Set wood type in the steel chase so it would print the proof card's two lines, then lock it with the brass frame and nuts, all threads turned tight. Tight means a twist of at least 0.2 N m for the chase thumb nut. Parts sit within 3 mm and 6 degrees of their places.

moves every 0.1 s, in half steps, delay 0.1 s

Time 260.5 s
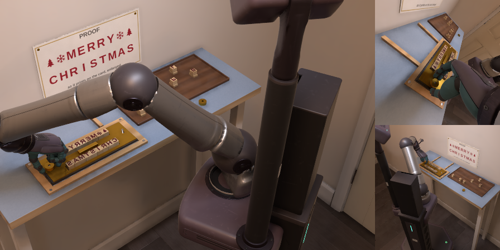C542 R410749485500600500570500571030t515523625i524569626m506568626r490542559l478540553e473662459

R502496501r500500504l500500502
R502494501500498500500r500500502
R500492500500486500500r500500502l500500502
R502490501500466500500
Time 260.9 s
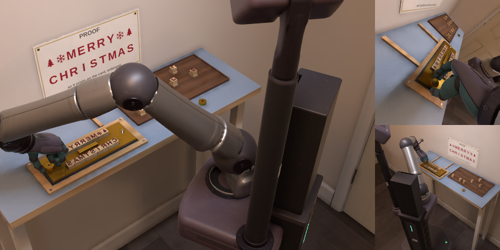C542 R410748485500600500570500571029t515525625i524568626m506569626r490541564l478540556e473662459

R502490501500430500500l500500502
R503490502500396500500r500499501
R503492499500372500500l501500501
R503494499500360500500l501500501
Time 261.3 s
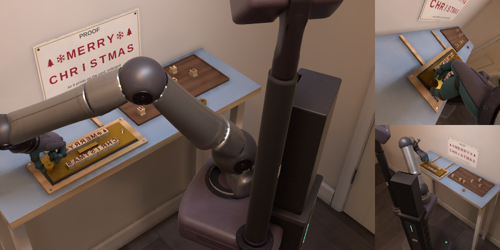C542 R409747486500600500542500591029t515525625i524568626m506569626r490541565l478540558e480656459

R503496499500356500500
R503498499499354502500l500499501
R504498498499358502500
R504498498499364502500
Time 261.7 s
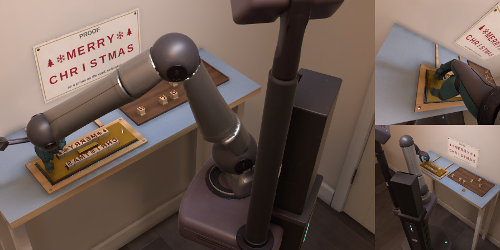C542 R409747486501600500460501592029t515525625i524568626m506569626r490540566l479539559e496645465

R506498499501382503500
R503498502501398503500
R503498502501414503500
R501496503499426502500
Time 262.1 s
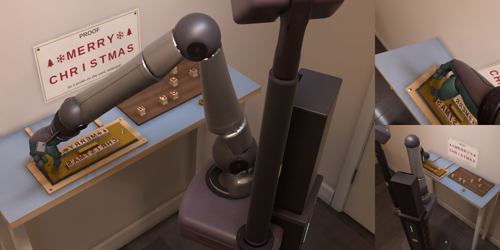C542 R410747485501600500409501541029t515525625i524568626m506569626r490540566l478539560e506641475

R501496503499432502500e508506588
R501498503499434502500
R501498503499428502500e500522607
R501498503497422501500
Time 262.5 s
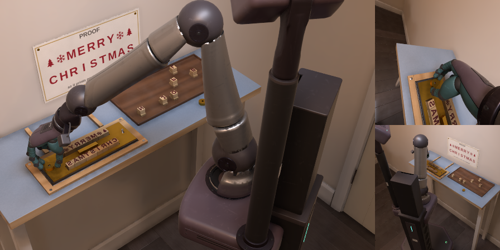C542 R410747485501600501400501499029t515525625i524568626m506569626r490540566l478539560e507642490

R502496501497410501500
R502496501497390501500
R502494501497372501500e460598655
R501496503497358501500
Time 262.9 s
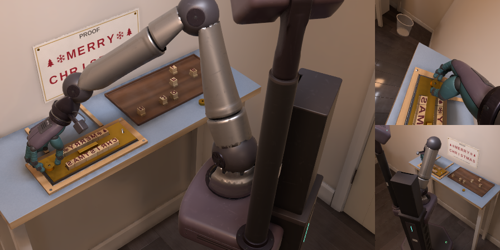C542 R410747485501600501414501449029t515525625i524568626m506569626r490540566l478539560e506649513

R501500503497356501500
R503508502500358500500
R503512502500372500500
R503512502501404498500
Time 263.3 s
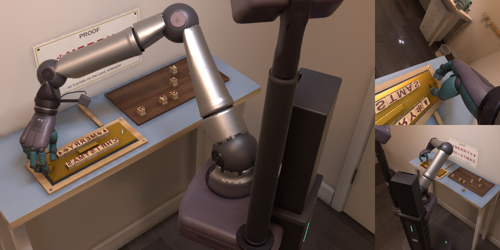C542 R409746485499600500480500402029t515525625i524568626m506569626r490540566l478539560e494668532

R502510501499440497500
R503506499501470498500
R503502499501488498500
hold
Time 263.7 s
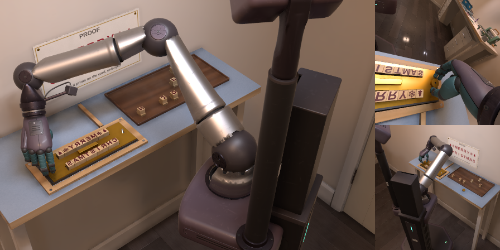C542 R409748486500600499525500403029t515525625i524568626m506569626r490540566l478539560e483678532

hold
R502502501t500504500i500495500m500497500
R502504501t500506500i500493500m500494500
Rt500506500i500493500
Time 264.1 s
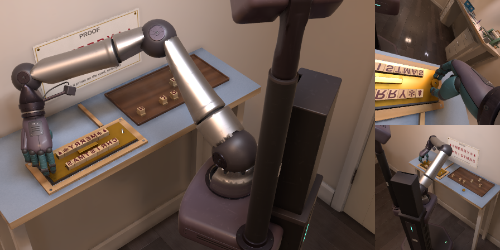C542 R410748486500600500526500403027t515526625i524567626m506568626r490540566l478539560e482678532

Rt500501499i500492499m500494499
Rt500504499i500496499m500498499
R502500501500504500500t501511497i499494498m500496498r500501498l501500498
R502500501500518500500t501518495i498492497m500494497r500500497
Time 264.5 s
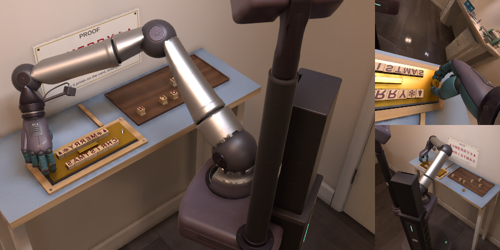C542 R410749485500600500526500403019t515528625i524562626m506563625r490540566l478539560e482678532

R502500501500540500500t501520494i498491497m500493497r500500497l501500497
R503498499500578500500i498490496m500493497r500500497
R503498499502612501500t503518494r500500497l501500497
R503498499502636501500r500500497
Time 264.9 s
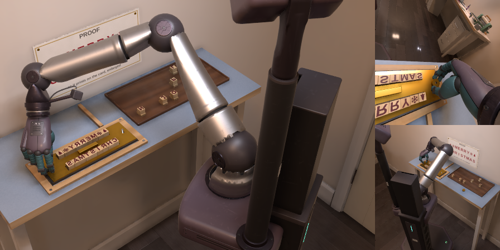C542 R410749486501600500497500400017t514530624i524561626m506563625r490540562l479539556e487674532

R503498499502644501500r500500497l500500498
R503500499499646502500r500500497l500500498
R503502499501642503500
R502500501501624503500m500492497r500501498l500501498
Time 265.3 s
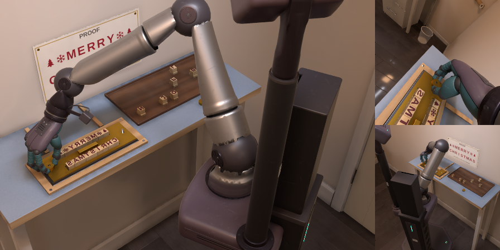C542 R410749486501600500423501437017t514531624i524561625m506563625r491540559l479539553e502656522

R502498501501602503500
R502498501501582503500e503462362
R502498501502570501500t504518495i498490497r499501499l500501499
R503498499502562501500e498486399
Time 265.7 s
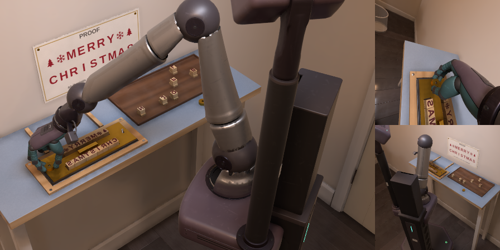C542 R410749486501600500400501492017t515531624i524562625m506563625r491541557l479540552e506643495

R503498499502556501500
R503500499500556500500r500502499l500501499
R502498501500560500500
R502500501500572500500
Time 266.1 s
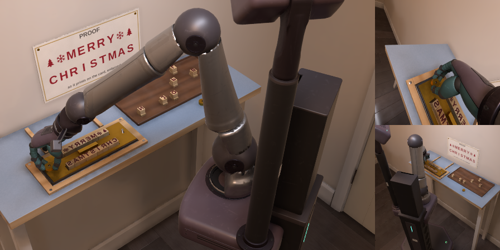C542 R410749486500600500404501527017t515531624i525562626m506563625r490542556l478541551e506641479

R502498501503590499500
R502498501503610499500
R502498501503628499500
R502498501502638501500
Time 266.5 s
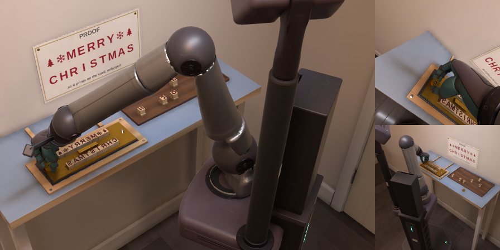C542 R410749486501600500432501573017t516531624i525562626m506563625r490543556l478542550e502643464

R502498501502644501500
R502500501502646501500
R502500501500646500500
R502500501500638500500
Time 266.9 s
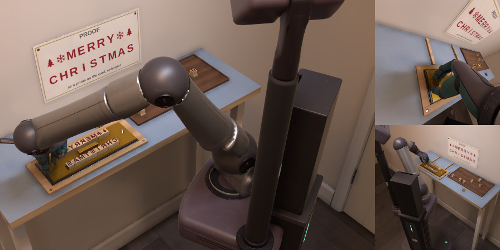C542 R409749486500600500510500600017t516530625i525561626m506563625r490543556l478542550e489653451

R502500501498612499500
R502500501498580499500
R503500502498544499500
R503500502498520499500
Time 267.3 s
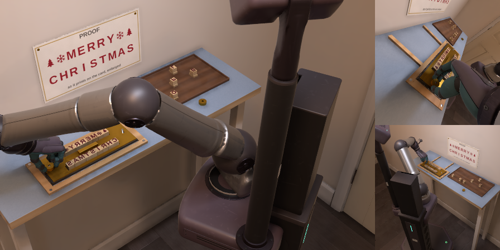C542 R409749486500600501567499574017t515530625i525561626m506563625r490543556l478542550e475664449

Rt503513496i498492497m500495498
Rt503514496
Rt503516495i498491497
R503498499t502510498i499495499m500497499
Rt501503500i500498500m500499500
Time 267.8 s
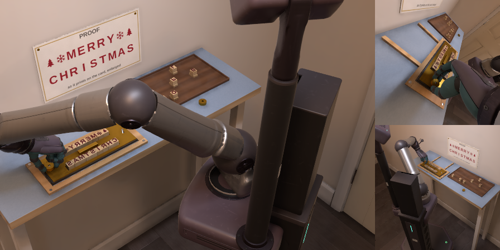C542 R410749486500600500570500571018t516530625i525562626m507563625r490543556l478542550e473666450

Rt500499500i500501500m500501500
Rt500497500i500503500m500503500
R502500501t500495499i500506499m500505499
Ri499506500m500505500r500499502l500499501
Rt499498500i499504500m500502501r500498506l501498505
Ri499501500r500499505l500499504
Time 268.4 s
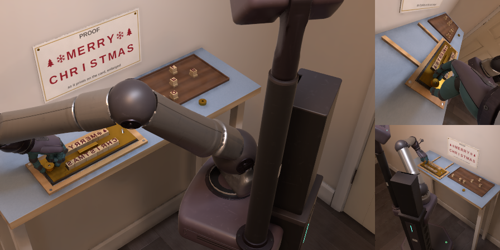C542 R410749486500600500570500571028t516525624i525568625m507568625r490543556l478541551e473666450

Rt500501500r500497504l501499506
R502496501t500501500r500498504
R502494501500496500500m500500499l501499504
R503492499500486500500l500500502
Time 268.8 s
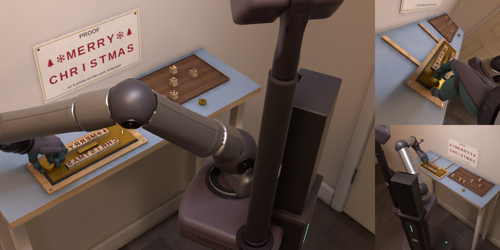C542 R409749486500600500570500571029t515525624i524569625m507568626r490539563l479539557e473666450

R504490500500466500500r500501501
R504490500500428500500r500501501
R503490502500394500500r500501501e578434508
R502492501500368500500
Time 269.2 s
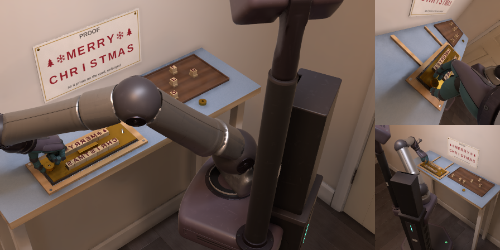C542 R409748486501600500556500583028t515525625i524569625m507568625r490540565l479539559e477662449

R502494501500358500500
R503496499500354500500
R503498499500356500500
R504498498499364502500
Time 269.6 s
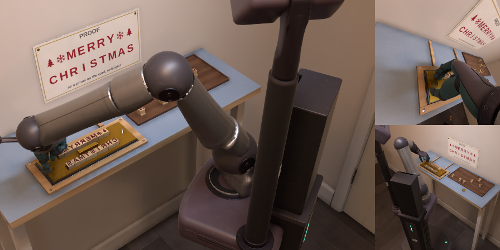C542 R409747486501600500479500598028t515525625i524569625m507568625r490540566l479539559e493649454

R504500498499374502500
R503498499499390502500
R503498502499408502500
R502496504499422502500
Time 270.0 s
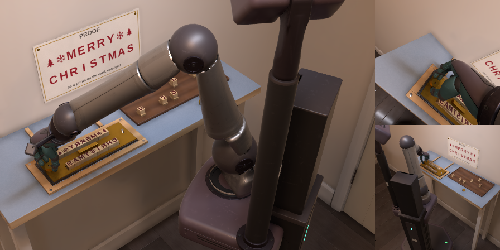C542 R410748485502600500417501556028t515525625i524569625m507568625r490540566l479539559e504642467

R502496504499432502500
R501496503499436502500e507500581
R501498503499436502500
R502498501499434502500e501510591
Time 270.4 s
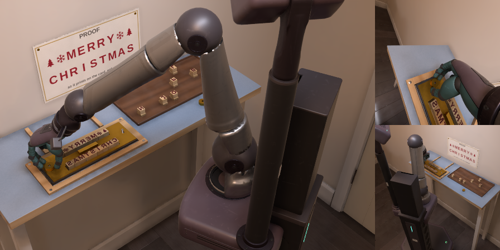C542 R410747485501600500401501515028t515525625i524569625m507568625r490540566l479539559e507641481

R502496504499428502500
R502496501499424502500e495524604
R502498501499406502500
R503496499499384502500
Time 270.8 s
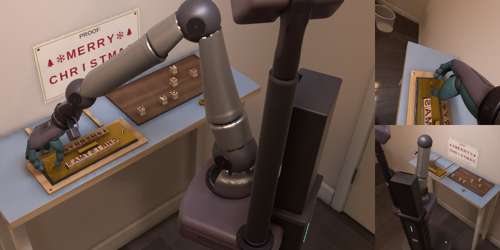C542 R410747486501600501403501474028t515525625i524569625m507568625r490540566l479539559e506643497

R502496501497364501500
R502496504497356501500
R502502504498354499500
R502510504500358500500
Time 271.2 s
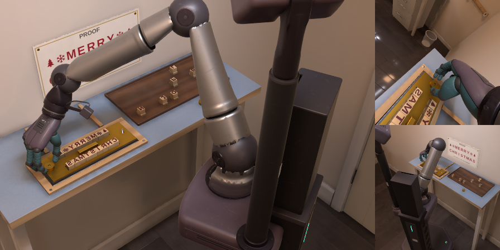C542 R409747485500600500446500416028t515525625i524569625m507568625r490540566l479539559e500656520

R503514502501382498500
R503514502501416498500
R504508500501452498500
hold
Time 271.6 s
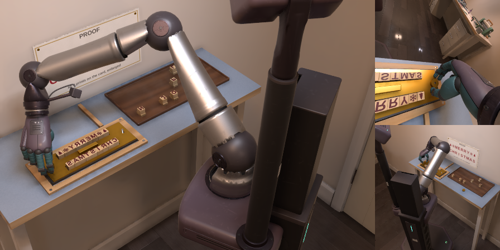C542 R409748486500600500515500401028t515525625i524569625m507568625r490540566l479539559e485670527

hold
hold
Rt500503500i500498500m500498500
R500500500t500506500i500495500m500496500
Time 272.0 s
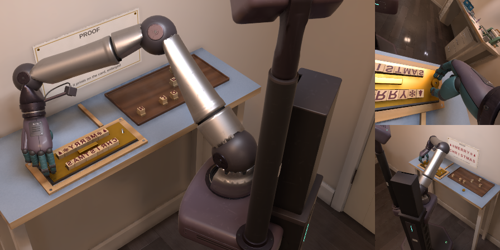C542 R410749486500600500525500403028t515525625i524568625m507568625r490540566l479539559e482672526

Ri500495500m500496500
Rt500502500i500495500m500496500
R503500499t500499500i500495500m500495500
R503500499500502500500t500504499i500498500m500499500
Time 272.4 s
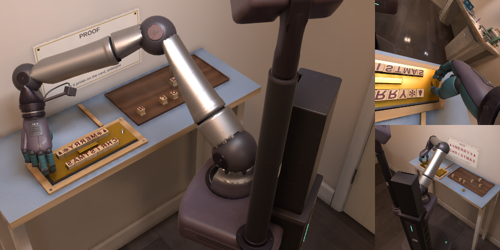C542 R409749486500600500524500403021t515528625i524563626m507564625r490540566l479539559e482673526

R502500501500518500500t500512497i499497499m500497499r500500499l500500499
R502500501500540500500t501519494i499495497m499495497r500500497l501500497
R503500499500578500500t501519494i499493497m499493497
R501498498500612500500i499492498m499492497r500500497l501501497
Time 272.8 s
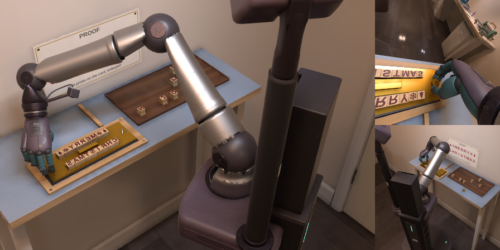C542 R409749486500600500511500401018t515530624i524562625m506564625r490540564l479539557e484671527

R501498498500636500500r500500497
R501498498502644501500l500500498
R503500499502644501500r500500497l500500498
R503500499502640501500
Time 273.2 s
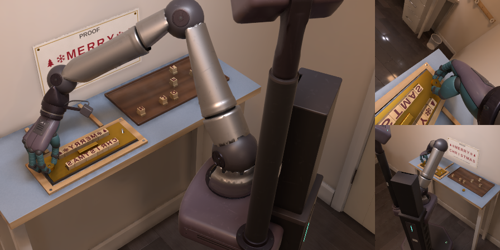C542 R410749486502600500437501422017t514530624i524561625m506563625r490540560l479540555e498657521

R502500501501624503500t503518495r500501497l500501498
R502500501501604503500
R502498501501584503500
R502498501502570501500t504518495r499501499l500501498e500482388
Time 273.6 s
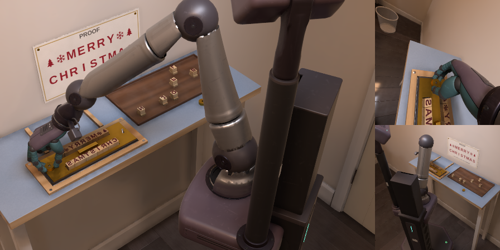C542 R410749486501600499401501483017t514531624i524561625m506563625r491541557l479541552e505644497

R500498500502560501500
R500500500503556499500e496498414
R501500498503558499500i498492497r500501499e494502417
R502500501503564499500
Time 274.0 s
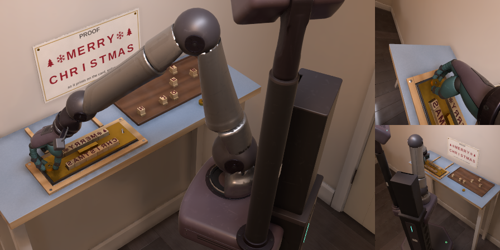C542 R410749486501600499402501520017t515531624i524562625m506563625r490542557l478542551e505641479

R502500501503576499500
R502498501503592499500
R502498501503608499500
R501498503504624500500e446540411
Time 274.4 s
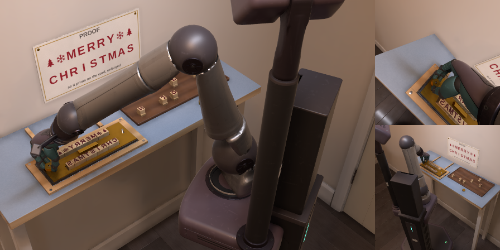C542 R410749485501600499422501562017t515531624i524562625m506563625r490542556l478542551e503643465

R501498503504636500500
R501498503503644499500
R502500501503646499500
R502500501501646498500
